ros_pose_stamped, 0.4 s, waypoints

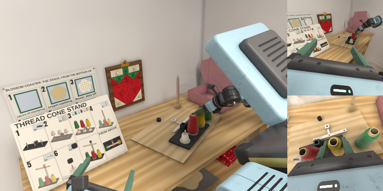R 642 -202 111, 75 14 -65, 19 -98 0, 42. L 406 425 266, 72 -69 -7, -68 -68 -27, 110. Base. Camera 25 543 633, 77 -49 -40, -56 -82 -8
right_pose: {position: {x: 0.6416, y: -0.2018, z: 0.1115}, orientation: {x: -0.904, y: -0.084, z: -0.418, w: 0.040}}
right_gripper: {position: 0.0421}
left_pose: {position: {x: 0.4057, y: 0.4253, z: 0.2655}, orientation: {x: 0.634, y: -0.365, z: 0.661, w: 0.167}}
left_gripper: {position: 0.1100}
base: {forward: 0.0000, left: 0.0000, turn_left: 0.000}

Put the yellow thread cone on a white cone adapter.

right_pose: {position: {x: 0.6414, y: -0.2019, z: 0.1069}, orientation: {x: -0.903, y: -0.084, z: -0.420, w: 0.040}}
right_gripper: {position: 0.0322}
left_pose: {position: {x: 0.4056, y: 0.4254, z: 0.2655}, orientation: {x: 0.634, y: -0.365, z: 0.661, w: 0.167}}
base: {forward: 0.0000, left: -0.0001, turn_left: 0.000}
